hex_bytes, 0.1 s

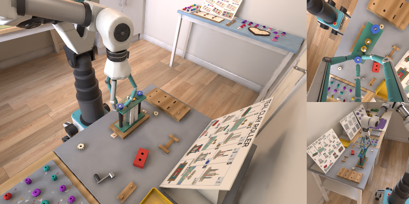R -82 478 470, 0 100 0, 75 0 -67, 30, tips 0 -22 199, 18 11 199, -18 11 200. Base. Camera 637, 7 69 72, 100 -10 0

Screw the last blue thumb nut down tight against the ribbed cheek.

800802812802802777D3C800800800800800800800800800800800800
